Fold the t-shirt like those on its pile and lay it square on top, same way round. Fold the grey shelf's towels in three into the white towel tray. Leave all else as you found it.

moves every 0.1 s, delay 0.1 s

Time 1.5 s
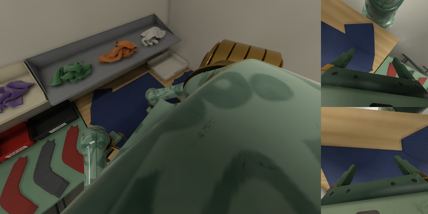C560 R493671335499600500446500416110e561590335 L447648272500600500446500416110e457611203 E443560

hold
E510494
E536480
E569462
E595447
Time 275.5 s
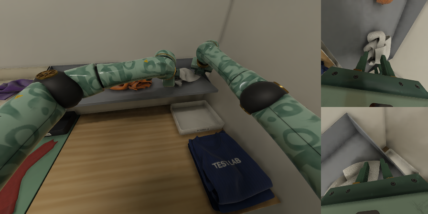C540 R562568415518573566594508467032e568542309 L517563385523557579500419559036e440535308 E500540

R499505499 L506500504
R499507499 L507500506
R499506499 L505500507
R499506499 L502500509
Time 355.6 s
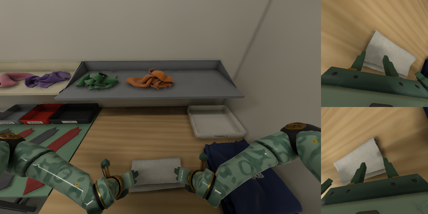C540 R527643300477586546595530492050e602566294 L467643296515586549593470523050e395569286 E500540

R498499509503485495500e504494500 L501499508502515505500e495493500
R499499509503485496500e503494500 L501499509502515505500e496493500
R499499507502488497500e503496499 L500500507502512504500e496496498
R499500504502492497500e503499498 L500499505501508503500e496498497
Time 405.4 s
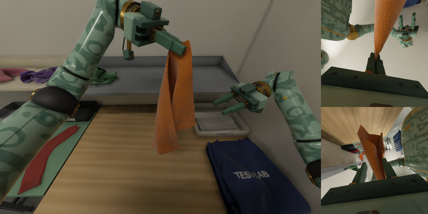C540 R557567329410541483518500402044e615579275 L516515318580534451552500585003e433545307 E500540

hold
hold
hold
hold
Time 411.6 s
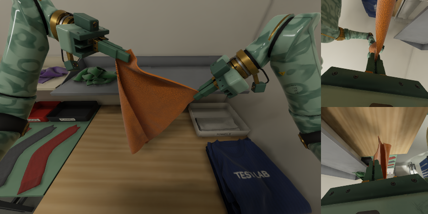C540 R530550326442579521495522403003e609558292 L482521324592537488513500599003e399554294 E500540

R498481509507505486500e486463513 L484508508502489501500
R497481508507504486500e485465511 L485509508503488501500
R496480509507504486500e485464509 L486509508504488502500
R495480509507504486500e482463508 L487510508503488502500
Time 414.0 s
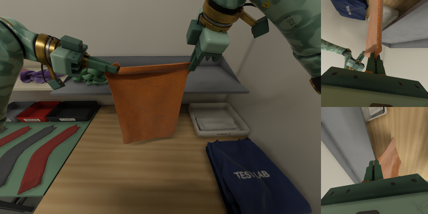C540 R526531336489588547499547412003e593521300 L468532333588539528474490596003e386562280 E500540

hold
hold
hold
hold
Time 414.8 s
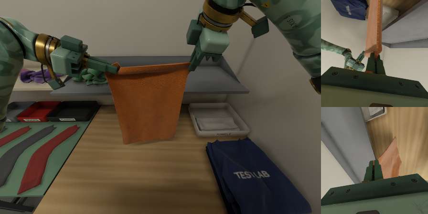C540 R526531336489588547499547412003e593521300 L468532333588539528474490596003e386562280 E500540

hold
hold
hold
hold
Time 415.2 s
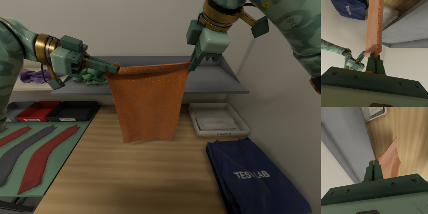C540 R526531336489588547499547412003e593521300 L468532333588539528474490596003e386562280 E500540

hold
hold
hold
hold
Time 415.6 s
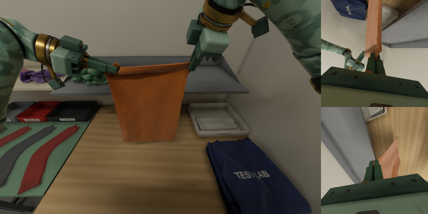C540 R526531336489588547499547412003e593521300 L468532333588539528474490596003e386562280 E500540

hold
hold
hold
hold
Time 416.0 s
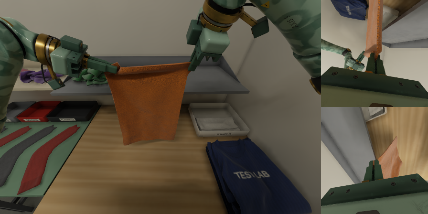C540 R526531336489588547499547412003e593521300 L468532333588539528474490596003e386562280 E500540

hold
hold
hold
hold
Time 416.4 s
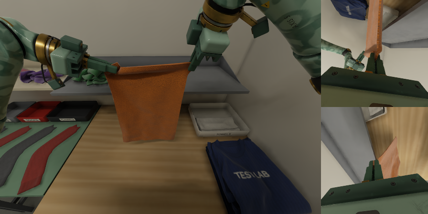C540 R526531336489588547499547412003e593521300 L468532333588539528474490596003e386562280 E500540

hold
hold
hold
hold
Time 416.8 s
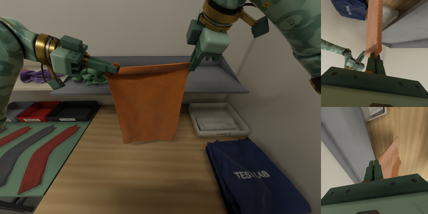C540 R526531336489588547499547412003e593521300 L468532333588539528474490596003e386562280 E500540

hold
hold
hold
hold
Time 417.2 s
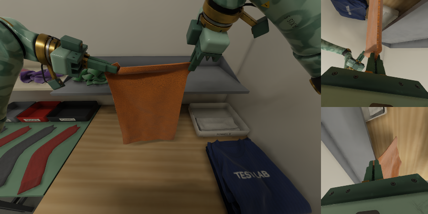C540 R526531336489588547499547412003e593521300 L468532333588539528474490596003e386562280 E500540

hold
hold
hold
hold
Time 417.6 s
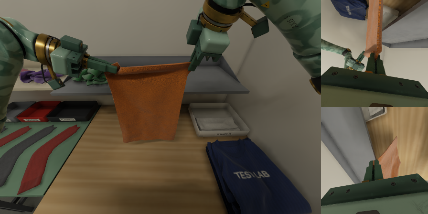C540 R526531336489588547499547412003e593521300 L468532333588539528474490596003e386562280 E500540

hold
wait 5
R500504508 L498504509502503501500
R500508518500500499500 L498511519504507501500
R500514525500500498500 L498519527505511501500
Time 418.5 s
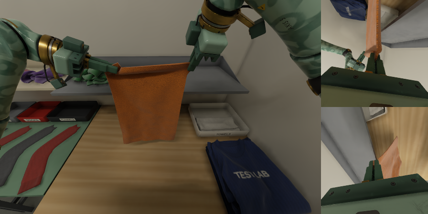C540 R525532338489588547499547412003e592522301 L468533336588539526477488597003e387562282 E500540

R500519526500500498500e490524509 L497526528506513502500
R500525521500500498500 L498532523506511502500
R501531515 L498536516504507502500e515519504
R501537509 L498540511502504501500e510522498
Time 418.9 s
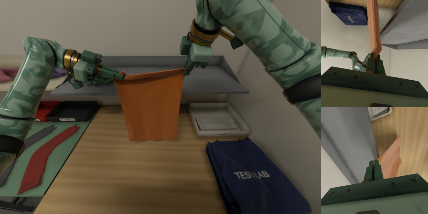C540 R525541348492588546500546411003e588530303 L467545346591539514493480598003e394567286 E500540

R501540504500500500500 L499541505501501501500e505523492
R502536489498500500500 L500535489502500502500e496522483
R502530473495500500500 L500529473503500503500
R503527464493499499500 L500526464502500504500
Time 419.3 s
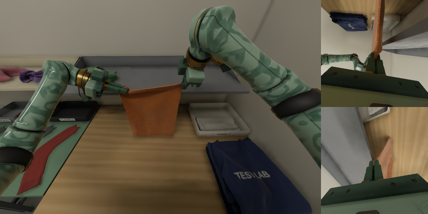C540 R525556346491589545500545411003e589543303 L467561345590540514495478597003e396577282 E500540

R503528463492499499500 L500527463500500503500
R503531467491500500500e512512494 L500530467499500502500
R502534469491500500500 L500533469498500502500
R502535470491499500500 L500535470497500502500
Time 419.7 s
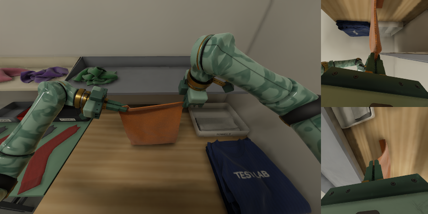C540 R526569332492593535501535406003e595547302 L468573331589543515495478597003e390585269 E500540

R503536469491499500500 L500536471497501502500
R503536470491499500500 L500535472497501502500
R502536470491499499500e505522494 L500535471496500502500e497514469
R502535469491500499500e504523493 L500535470496500503500
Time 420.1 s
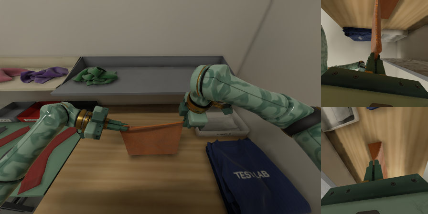C540 R526584320492597524503524403003e598554299 L468588319588546513495482598003e387591256 E500540

R502534468492500499500e505521492 L500535470495500503500
R503534468492500500500e506524489 L500534469494500503500
R503534468492499500500 L500534469494500504500
R502534468492499500500 L500534469494500504500
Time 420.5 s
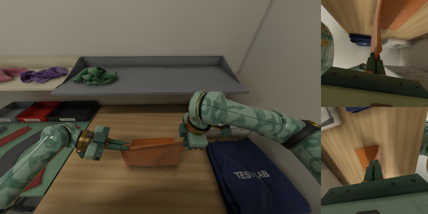C540 R527598308492599513503513401003e600564296 L469603306586549510495489599003e387596242 E500540

R502534468492500500500 L500534469494500504500
R502534468492500499500 L500533469493500503500
R503533467491499499500e503526484 L500533468492501503500
R503533467491499500500 L500534468491501503500
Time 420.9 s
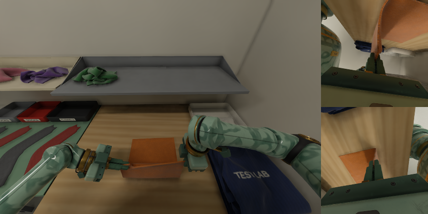C540 R527613295493600502504502400003e601574291 L470617293584553506495498600003e386597230 E500540

R502532468491499500500 L500532470491500503500e503502478
R502526474493500500500 L500526475493500503500e504502482
R502518481495500500500 L499518482495501502500
R502509490 L499510490497501502500
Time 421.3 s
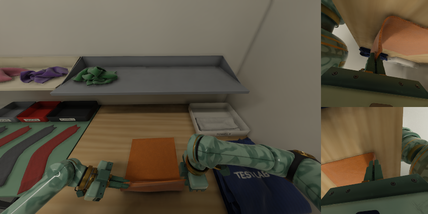C540 R528625283493599491505492400003e602584283 L470629282583556499495508600003e388598220 E500540

hold
hold
hold
hold
R500500505496500499500 L498500505497500500500
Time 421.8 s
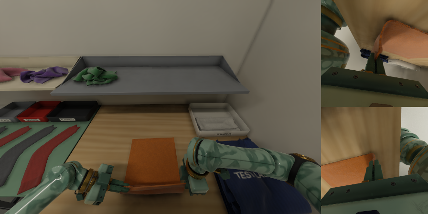C540 R528626282493599490505491401003e603586281 L470630280582557498496510599003e388598219 E500540

R499501511493500499500 L498501510494500501500
R499503517491500500500 L497503514491500502500
R499505519490499500500 L496505516490501502500
R499506519489499500500 L497505516489501502500
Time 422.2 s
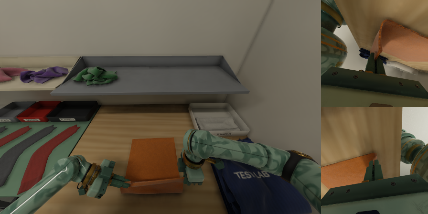C540 R527627287494598480505481402003e601585283 L470631284582557493495519598003e388598225 E500540

R498507519489499500500 L497506516489501502500
R499510519488499500500e486503506 L497508515489501502500
R499513518487499499500e484504506 L497510514490501502500
R499515516487500499500e482504506 L497511514490500502500
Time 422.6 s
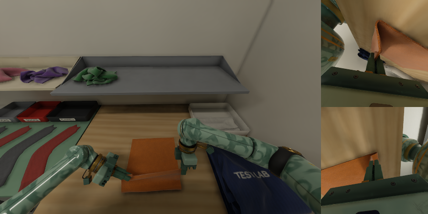C540 R526631296495593464507464407003e596585287 L469635291580557483496534594003e389599236 E500540

R499516515488500500500 L498512513490501502500
R499516514489499500500 L498513511490501502500
R499518513489499500500 L498513511491501501500
R499519511489499499500 L497514510491501501500
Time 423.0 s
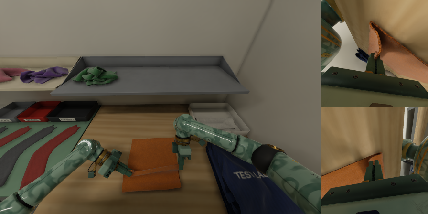C540 R525638303496585448508448415003e588587289 L468640296579555474496547588003e392600245 E500540

R499520509490499499500 L498514509491501501500
R500517507492500500500 L498511506493500501500
R500512504495500500500 L499507504496500501500
R501506501498500500500 L499503502498501501500
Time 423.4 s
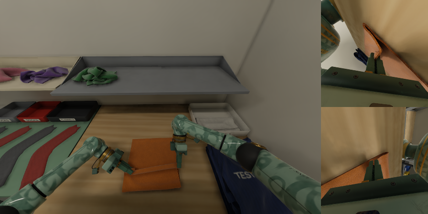C540 R525645306497578437508438422003e578588292 L468645299579553468496556583003e397602252 E500540

L499501500
hold
hold
R501501499499500500515 L500499500499500500517
hold
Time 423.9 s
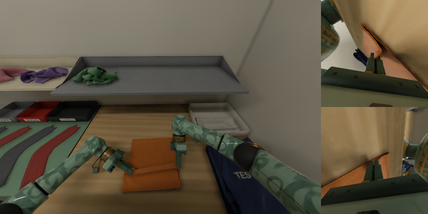C540 R525646307497577436508436423003e576588292 L467646300578553467496557582003e397602253 E500540

hold
L500500499
hold
hold
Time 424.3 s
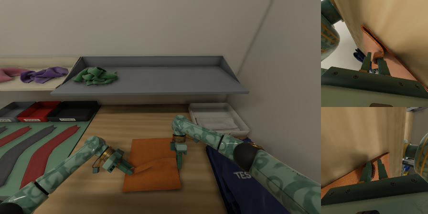C540 R525647307498576436508436424018e576588292 L467646300578553467496558582020e397602253 E500540

hold
hold
R499498502 L498499505500501501500
R499498506 L495499512501502502500
R499497512502500500500 L493500518501503504500
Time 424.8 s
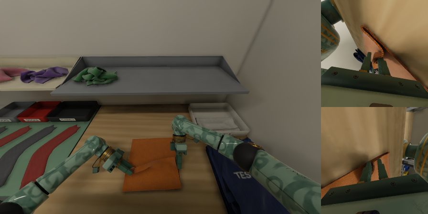C540 R525646307497576435508436424018e575588292 L467646301578553466496558582020e397601254 E500540

R498497516504500500500 L491500521501504506500
R498497519506500499500 L491498522502505508500
R497498521508500499500 L491497523504506510500
R497498521509500499500 L493498522505506511500
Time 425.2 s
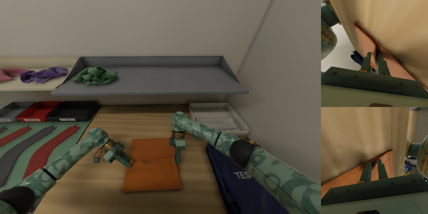C540 R524645314498579439507440421018e572586294 L463646309571560463496556583020e400598263 E500540

R498499520510501499500 L495498521506506512500
R498499519511501500500 L497498519507506512500
R498498518512500500500 L498499518508506513500
R498498517512500500500 L498499517509506513500
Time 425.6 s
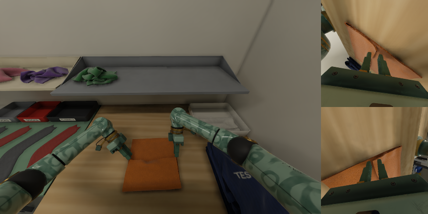C540 R523645323498587451506451413018e571585295 L461645319556574462496548588020e403594273 E500540

R498499516512501500500 L499498516509506513500
R499500512509501500500e503504497 L500499512507505510500
R500499508507500500500e502504497 L501499507505503507500
L501499503503501504500
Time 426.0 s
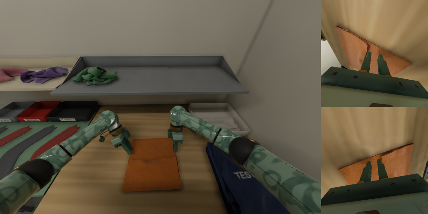C540 R522645329498594466505466406018e572585295 L460645325539586468496537593020e406591279 E500540

hold
R500500500
hold
hold
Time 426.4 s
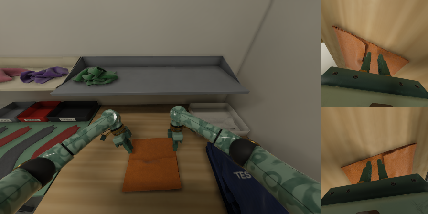C540 R522645330498595469506469405018e572586295 L460645326536588470495534594020e407591279 E500540

R500500502502500499512 L500500503503501503510
R499500506505500499500 L500501508506502506500
R499501511508500499500 L501501514508503509500e510501506
R499502516509500499500 L500501518509503512500
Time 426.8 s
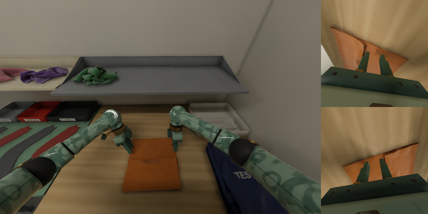C540 R522645332499596472505472404030e572586295 L460645328531591473495530595030e408591280 E500540

R499502519509500499500 L500501521510503513500
R498502522509500499500 L499502523511503513500
R498503524509500499500 L499503525509502512500
R498504525507500500500 L499504526507501510500
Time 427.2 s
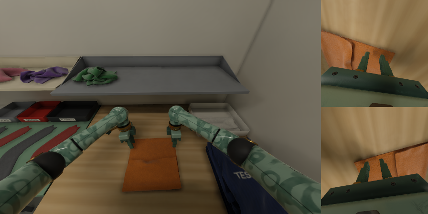C540 R521645338500599483505483402030e570585295 L460646336516597483496518598030e414590284 E500540

R499504522505500500500 L499504522505501508500
R499504516503500500500 L500504516504500505500
R499502508 L500502508
L500500502501500501500
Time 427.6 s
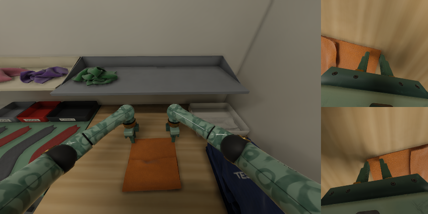C540 R520648349500600492505492400030e564583296 L460648346501600492495508600030e421588289 E500540

R500499500501500500500
hold
hold
R499502500 L500503500
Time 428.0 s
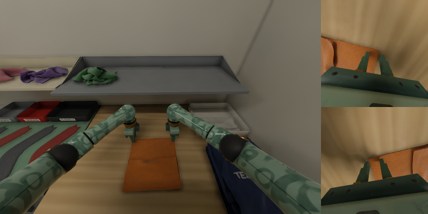C540 R520648350500600493505493400030e564583297 L460648347500600493495507600030e422588289 E500540

R499505500 L500506500499500500500
R499507500499500500500 L500507499
R500506501 L499507499
R499505501 L499507500499500500500
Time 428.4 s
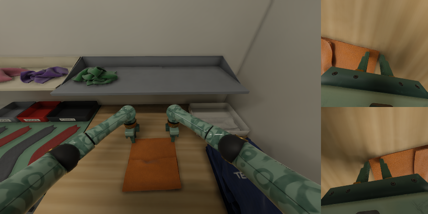C540 R520650350501600492505492400030e562583297 L459650347500600492495508600030e423588290 E500540

R499505501 L500506500
R500504500499500500500 L501504500
L500501499
hold
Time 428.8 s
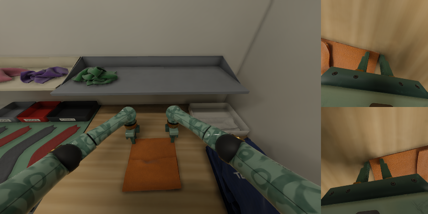C540 R520652351500600491505491401030e560583297 L459653347500600491495509600030e424589290 E500540

hold
R500501500500500500490 L500501499500500500470
R500501500500500500490
R500500500500500500490
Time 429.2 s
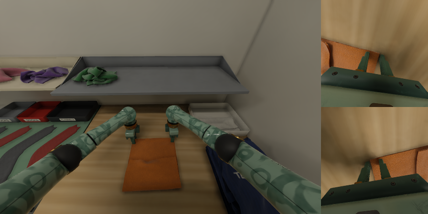C540 R520652351500600491505491401020e560583297 L459653347500600491495509600029e424589290 E500540

R500501500501500500490
R501501500501500500493
R501501500500500500495
hold
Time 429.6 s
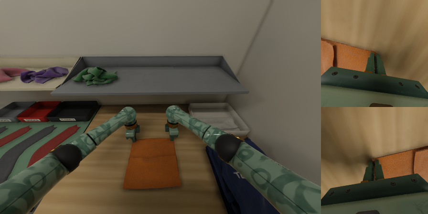C540 R520652351500600491505491400006e560583297 L460653347500600491495509600004e424589290 E500540

hold
hold
R501501500500500500490
hold
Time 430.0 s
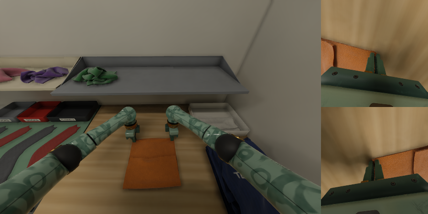C540 R520652351500600491505491401004e560583297 L460653347500600491495509600004e424589290 E500540

hold
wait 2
R501495497502501499500 L499495497502500500500
R501489493505501500500 L499488493504500500500
R500482487506500500500 L499480489506500500500
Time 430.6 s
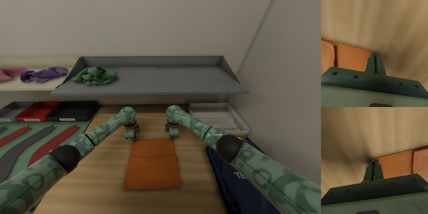C540 R520650349500600493504493400004e561583296 L459651346500600493495507600004e423589289 E500540

R500478483507499500500 L500476485507500500500
R501478481507500500500 L500476483507500500500
R501478480507500501500 L500478482507500500500
R501478479507500501500 L500478480507500501500
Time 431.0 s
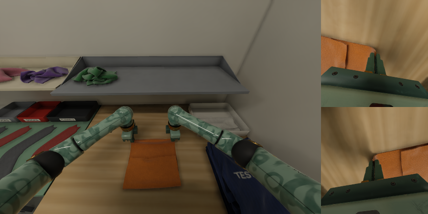C540 R520643344500600503504503400004e574586294 L459643341500600503496497600004e413589285 E500540

R501479478506500500500 L501479478506500501500
R501482477506500500500 L501482476506500500500
R501485476506500500500 L500486475506500500500
R501491474507500500500 L501492474507500500500
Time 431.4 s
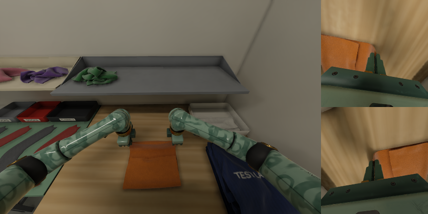C540 R521633333499599514504514401004e583586291 L460633330500599514496486599004e404588280 E500540

R501496473508500500500 L501497474508500501500
R501500472508500500500 L501500472508500501500e489508481
R501502472508500500500 L501501471508500500500e490509480
R501502472508500500500 L501502472508500500500
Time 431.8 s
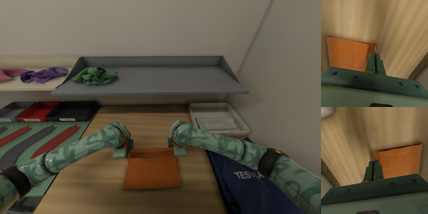C540 R521632322499597526504526403004e590588287 L460632319499597526496474597004e398590273 E500540

R501503473508500500500 L501504473508500501500
R501506474508500500500 L501507474508500501500
R501510475507500500500 L500510475508500500500
R501514476507500500500 L500514476507500500500
